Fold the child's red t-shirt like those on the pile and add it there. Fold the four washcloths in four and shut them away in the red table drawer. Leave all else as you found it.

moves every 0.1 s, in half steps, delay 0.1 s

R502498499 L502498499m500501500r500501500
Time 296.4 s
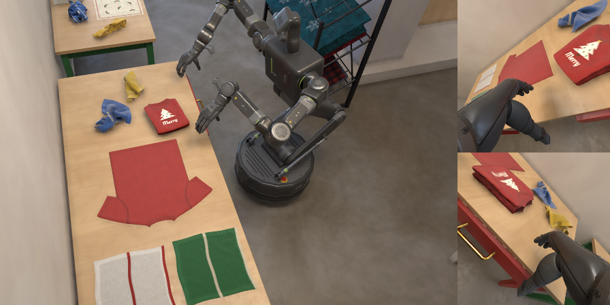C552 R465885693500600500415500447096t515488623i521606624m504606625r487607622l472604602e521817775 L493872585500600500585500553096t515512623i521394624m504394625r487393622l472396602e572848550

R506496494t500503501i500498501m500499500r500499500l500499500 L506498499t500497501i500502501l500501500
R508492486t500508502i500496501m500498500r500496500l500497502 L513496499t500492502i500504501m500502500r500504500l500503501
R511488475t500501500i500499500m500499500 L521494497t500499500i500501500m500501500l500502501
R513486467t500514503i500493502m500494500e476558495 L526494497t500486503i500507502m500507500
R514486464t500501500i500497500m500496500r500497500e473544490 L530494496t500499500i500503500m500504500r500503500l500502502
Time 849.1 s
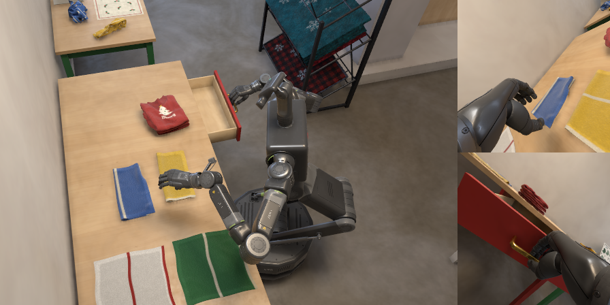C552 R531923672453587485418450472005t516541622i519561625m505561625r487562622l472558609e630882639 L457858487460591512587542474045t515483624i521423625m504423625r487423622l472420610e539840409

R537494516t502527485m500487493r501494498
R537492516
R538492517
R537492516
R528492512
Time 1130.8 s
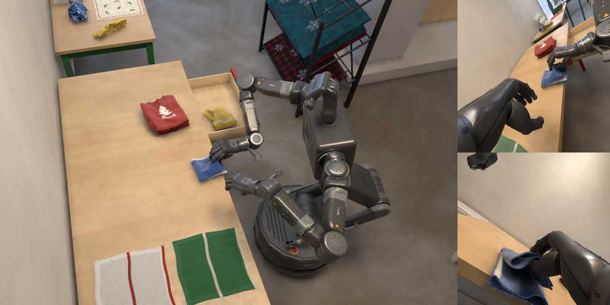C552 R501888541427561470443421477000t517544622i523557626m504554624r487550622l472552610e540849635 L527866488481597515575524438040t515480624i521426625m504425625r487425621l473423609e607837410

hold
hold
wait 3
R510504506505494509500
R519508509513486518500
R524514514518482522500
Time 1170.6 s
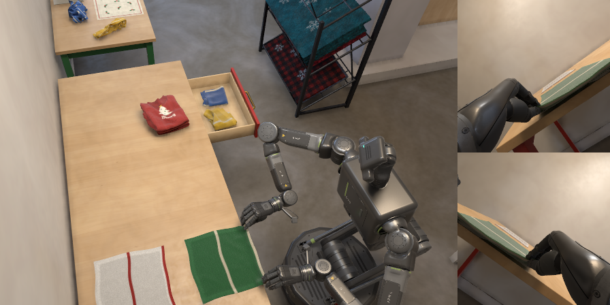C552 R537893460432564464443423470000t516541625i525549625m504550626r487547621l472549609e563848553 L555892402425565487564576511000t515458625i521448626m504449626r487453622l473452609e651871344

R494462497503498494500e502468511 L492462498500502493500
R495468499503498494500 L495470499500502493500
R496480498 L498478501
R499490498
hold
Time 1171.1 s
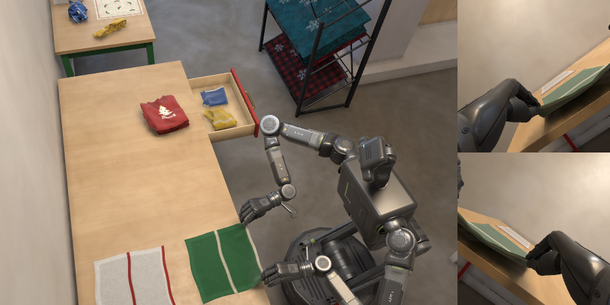C552 R535885459437569465439428467000t516541625i525549625m504550626r487547621l472549609e563840555 L553885401429569489568572511000t515458625i521448626m504449626r487453622l473452609e648866343

L500498500
R503498501
hold
hold
hold
L501498502
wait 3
R495488499501500497500 L495488499501500497500
R486476496504500495500 L488476495500500493500
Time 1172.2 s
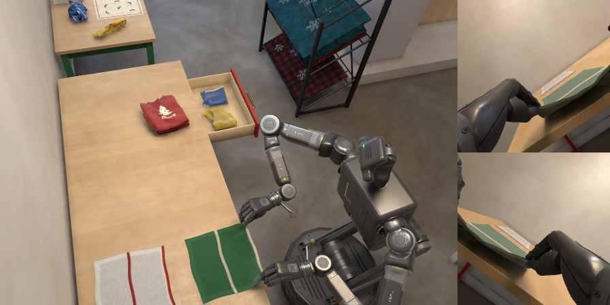C552 R535885459437570465439428467000t516541625i525549625m504550626r487547621l472549609e563840555 L553885402429569489569572511000t515458625i521448626m504449626r487453622l473452609e648865343

R476458495505502493500 L480460493501500490500
R473448493506502490500e501450502 L477452493502500487500
R470442492506502487500 L474444492504498486500
R472442491506500487500 L476440491503498485500
R474442492506500487500 L477440493503498485500
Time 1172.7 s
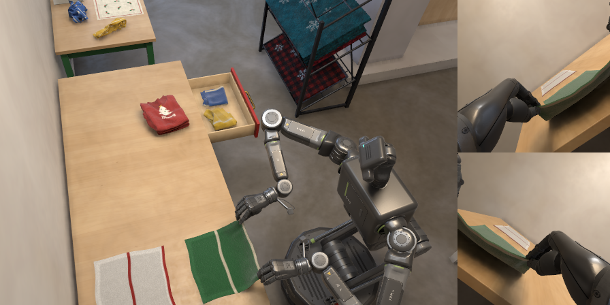C552 R530876457442575469434434465000t516541625i525549625m504550626r487547621l472549609e564831556 L548876400435575490574566512000t515458625i521448626m504449626r487453622l473452609e643859342

R477442493506500487500e505446497 L480440493502500487500e473452502
R480440493507502489500 L484440496502500487500e475450501
R483438494507502489500 L485440495502500487500
R488438495506502487500 L489440497504498486500
R489438497506500487500 L491440496502498487500
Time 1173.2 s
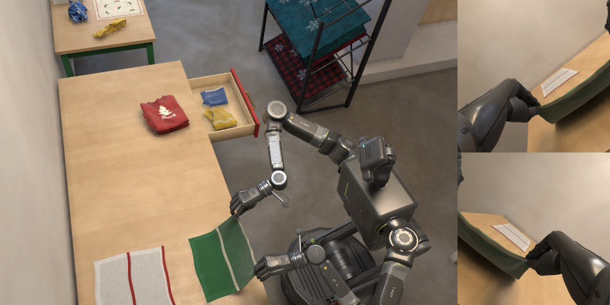C552 R524861455451583474426445461000t516542625i525549625m504550626r487547621l472549609e566816555 L543861398446583491582555514000t515458625i521448626m504449626r487453622l473452609e636846343

R494440497506500487500 L493438500502498487500
R492438498507502489500e513450490 L494438497502500487500
R495438499506502487500 L494438497502500487500
R495438499506502487500 L495438499502500487500e481454511
R496438498506500487500 L495438499501498490500e479454515
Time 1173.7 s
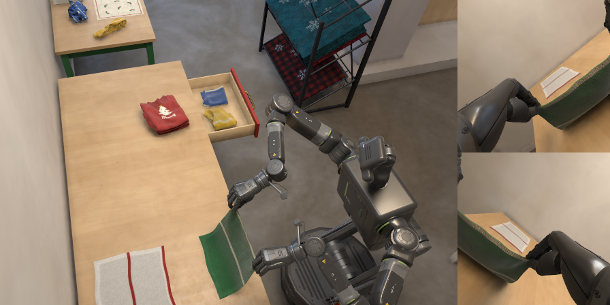C552 R522848455459589479421454459000t516542625i525549625m504550626r487547621l472549609e568807554 L541848398454589492587546515000t515458625i521448626m504449626r487453622l473452609e632838344

R496434498507500489500 L496436500501498490500e480456514
R497436499507500489500 L497438499503498489500e480460517
R497436499507502489500 L497436499503500489500
R499448498506502490500 L500446500501500490500
R502462499503500494500 L500460500500500493500
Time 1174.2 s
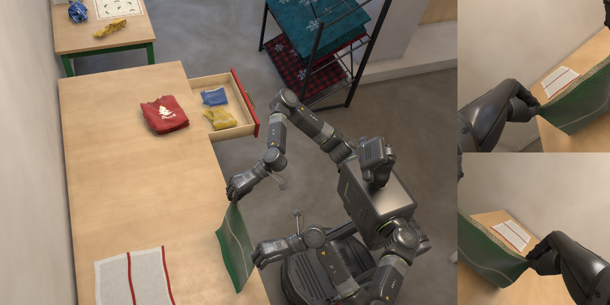C552 R521832455470594485416466458000t516542625i525549625m504550626r487547621l472549609e572797550 L540832397464593494592537517000t515458625i521448626m504449626r487453622l473452609e626826348

R501478502 L501476502
R501488502499500498500
hold
hold
hold
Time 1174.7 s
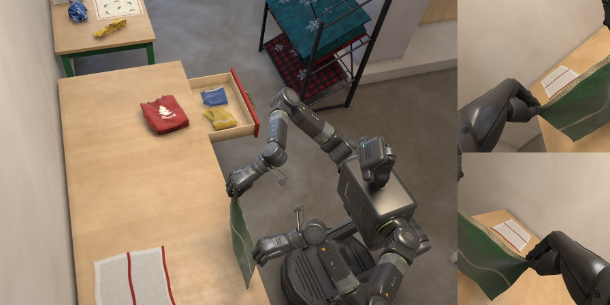C552 R521828454472595485415469457000t516542625i525549625m504550626r487547621l472549609e572796550 L540828397466594494592534517000t515458625i521448626m504449626r487453622l473452609e626824349

hold
hold
hold
hold
hold
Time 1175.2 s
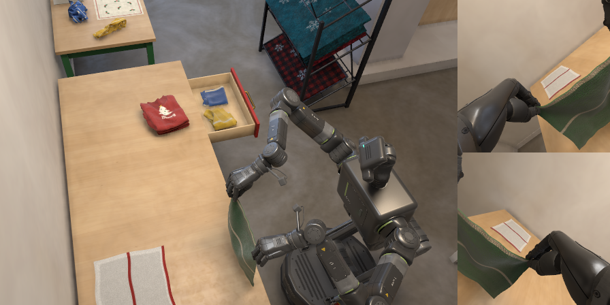C552 R521828454472595486415469457000t516542625i525549625m504550626r487547621l472549609e572796550 L540828397466594494592534517000t515458625i521448626m504449626r487453622l473452609e626824349

B501500496
B503500487
B506500476
B509500466
B512500457
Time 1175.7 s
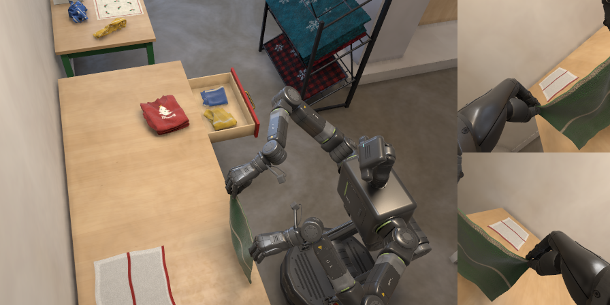C552 R519828459472595487414469460000t516542625i525549625m504550626r487547621l472549609e573796553 L537828401466594495593535514000t515458625i521448626m504449626r487453622l473452609e620824350

B514500448
B516500441
B518500433
L503496501 B519500427
B520500423
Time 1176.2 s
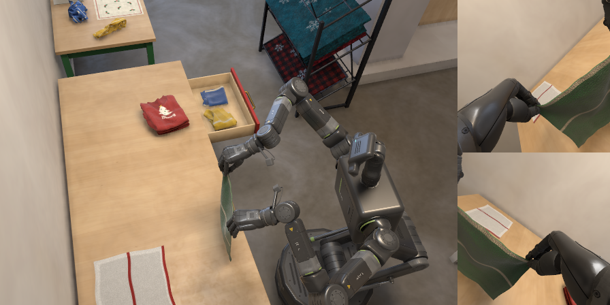C552 R511828491470595493407469480000t516542625i525549625m504550626r487547621l472549609e587796572 L515828431466594503594534493000t515458625i521448626m504449626r487453622l473452609e581824365

B521500421
B522500419
B522500417
B521499418
B521499420
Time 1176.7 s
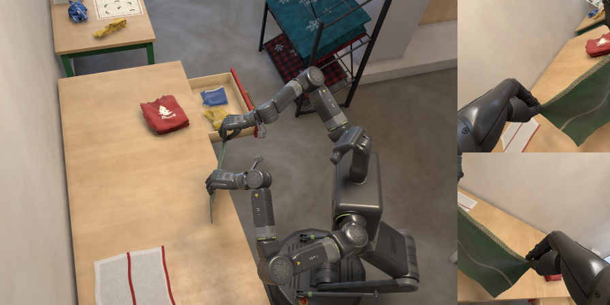C552 R512828530469595501405469506000t516542625i525549625m504550626r487547621l472549609e605796586 L500828471468594512588534468000t514458625i521448626m504449626r487453622l473452609e549824386

B520499423
B519500427
B518500434
B516500440
R501498497502500499500 B513500449
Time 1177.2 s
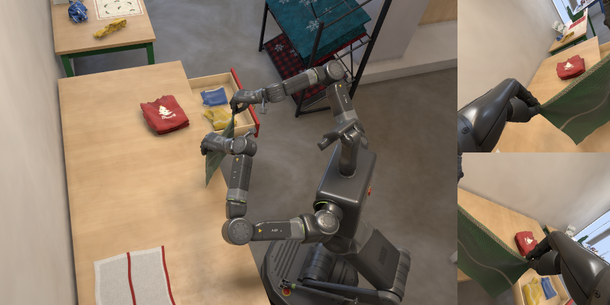C552 R524828568470595510410469532000t515542625i525549625m504550626r487547621l472549609e628796597 L496828515472594520576534445000t514458625i521448626m504449626r487453622l473452609e520824420

B511500458
B509500467
B506501476
R502498499 B503501487
hold
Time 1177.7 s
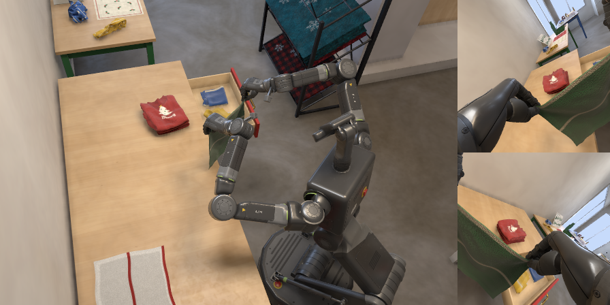C552 R534828588473595515416469545000t515542625i525549625m504550626r487547621l472549609e642796600 L499828539475594524567534434000t514457625i521448626m504449626r487453622l473452609e508824442

hold
hold
hold
hold
hold
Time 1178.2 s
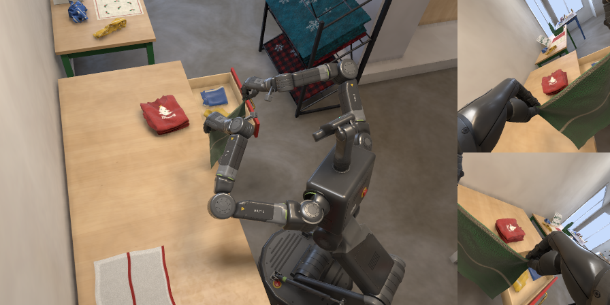C552 R535828588473595515416469545000t515542625i525549625m504550626r487547621l472549609e642796600 L499828539475594524567534434000t514457625i521448626m504449626r487453622l473452609e508824441

hold
hold
hold
hold
hold
